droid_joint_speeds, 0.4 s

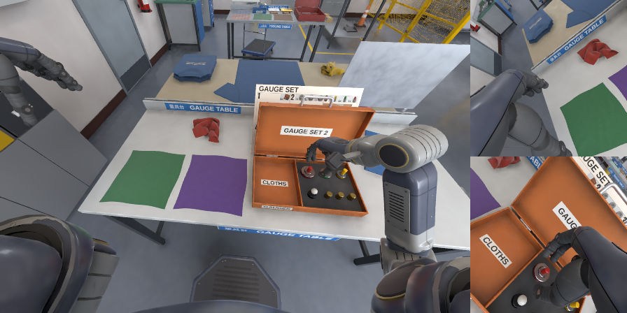R joints 57 45 -49 125 49 -106 11, 417 -219 188, 0 0 -100, 95 32 0, 43, tips 15 18 125, 24 76 126, 6 76 125, -10 40 66, -21 39 60. L joints 89 99 -38 98 99 -103 15, 367 400 413, 0 0 -100, -100 0 0, 96, tips 15 12 123, 21 -106 124, 4 -106 125, -13 -107 122, -28 -104 102. Torso joints 552. Base. Head 5 52. Camera 106 8 606, 61 5 -79, 9 -100 0

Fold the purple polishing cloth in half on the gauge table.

[0.00, 0.00, 0.00, 0.00, 0.00, 0.00, 0.00, 0.55, 0.000, 0.000, 0.000, 0.000, 0.000, 0.000, 0.000, 0.000, 0.000, 0.000, 0.000, 0.000, 0.000, 0.000, 0.000, 0.00, 0.00, 0.00, 0.00, 0.00, 0.00, 0.00, 0.00, 0.000, 0.000, 0.000, 0.000, 0.000, 0.000, 0.000, 0.000, 0.000, 0.000, 0.000, 0.000, 0.000, 0.000, 0.000, 0.000, -0.039, 0.263, -0.004, 0.00, 0.00]
